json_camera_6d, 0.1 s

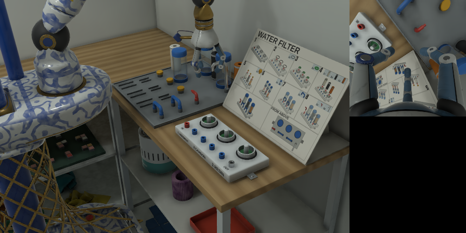R 106 -163 1440, 7 84 53, 61 -46 64, 61, tips 0 -40 147, 33 19 147, -33 19 147. Base. Camera 782, -6 -85 -52
{"arm": {"position": [0.106, -0.163, 1.440], "rotation": [-0.787, -0.282, 0.548, 0.612, -0.458, 0.645], "gripper": 0.061, "thumb": [0.000, -0.040, 0.147], "index": [0.033, 0.019, 0.147], "middle": [-0.033, 0.019, 0.147]}, "base": [0.000, 0.000, 0.000]}

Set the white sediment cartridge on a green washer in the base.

{"arm": {"position": [0.089, -0.194, 1.483], "rotation": [-0.804, -0.279, 0.525, 0.592, -0.461, 0.662], "gripper": 0.058, "thumb": [0.000, -0.039, 0.146], "index": [0.030, 0.018, 0.146], "middle": [-0.030, 0.018, 0.146]}, "base": [0.000, 0.000, 0.000]}
